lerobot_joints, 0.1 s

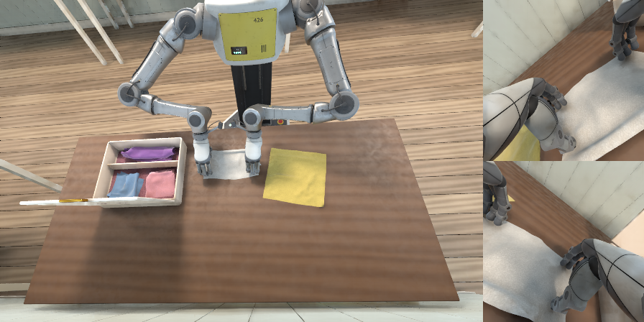R joints 31 56 -65 131 11 -81 84, 523 -213 17, 3 0 -100, 100 -6 2, 68, tips 11 6 134, 25 90 135, 7 92 135, -12 91 132. L joints 61 30 -91 119 20 -89 105, 525 -21 16, 2 0 -100, -100 6 -2, 65, tips 11 -7 133, 25 -88 135, 6 -88 135, -12 -89 132. Torso joints 714. Base. Camera 997 13 999, -44 -7 -89, 1 100 -9
{"right_j1.pos": 30.7, "right_j2.pos": 56.2, "right_j3.pos": -64.6, "right_j4.pos": 130.6, "right_j5.pos": 11.4, "right_j6.pos": -80.5, "right_j7.pos": 83.6, "right_grip.pos": 66, "right_thumb_x.pos": 11.3, "right_thumb_y.pos": 6.2, "right_thumb_z.pos": 133.8, "right_index_x.pos": 24.7, "right_index_y.pos": 89.9, "right_index_z.pos": 135.4, "right_middle_x.pos": 6.7, "right_middle_y.pos": 91.8, "right_middle_z.pos": 135.1, "right_ring_x.pos": -11.6, "right_ring_y.pos": 90.6, "right_ring_z.pos": 131.6, "left_j1.pos": 61.2, "left_j2.pos": 29.7, "left_j3.pos": -91.2, "left_j4.pos": 118.7, "left_j5.pos": 20.1, "left_j6.pos": -89.1, "left_j7.pos": 104.8, "left_grip.pos": 63, "left_thumb_x.pos": 11.5, "left_thumb_y.pos": -6.8, "left_thumb_z.pos": 133.3, "left_index_x.pos": 24.8, "left_index_y.pos": -88.1, "left_index_z.pos": 135.4, "left_middle_x.pos": 6.4, "left_middle_y.pos": -88.4, "left_middle_z.pos": 135.5, "left_ring_x.pos": -11.6, "left_ring_y.pos": -88.8, "left_ring_z.pos": 131.5, "t1.pos": 713.9, "forward.pos": 0.0, "left.pos": 0.0, "turn_left.pos": 0.0}

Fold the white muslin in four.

{"right_j1.pos": 30.3, "right_j2.pos": 56.4, "right_j3.pos": -64.6, "right_j4.pos": 130.9, "right_j5.pos": 11.0, "right_j6.pos": -80.5, "right_j7.pos": 83.7, "right_grip.pos": 74, "right_thumb_x.pos": 10.5, "right_thumb_y.pos": 1.3, "right_thumb_z.pos": 133.2, "right_index_x.pos": 24.7, "right_index_y.pos": 94.0, "right_index_z.pos": 135.4, "right_middle_x.pos": 6.6, "right_middle_y.pos": 94.9, "right_middle_z.pos": 135.2, "right_ring_x.pos": -11.6, "right_ring_y.pos": 94.8, "right_ring_z.pos": 131.7, "left_j1.pos": 60.9, "left_j2.pos": 29.7, "left_j3.pos": -91.4, "left_j4.pos": 119.0, "left_j5.pos": 19.5, "left_j6.pos": -89.5, "left_j7.pos": 105.0, "left_grip.pos": 70, "left_thumb_x.pos": 10.5, "left_thumb_y.pos": -2.2, "left_thumb_z.pos": 133.3, "left_index_x.pos": 24.8, "left_index_y.pos": -92.2, "left_index_z.pos": 135.4, "left_middle_x.pos": 6.4, "left_middle_y.pos": -94.2, "left_middle_z.pos": 135.5, "left_ring_x.pos": -11.6, "left_ring_y.pos": -93.0, "left_ring_z.pos": 131.5, "t1.pos": 713.7, "forward.pos": 0.0, "left.pos": -0.1, "turn_left.pos": 0.0}
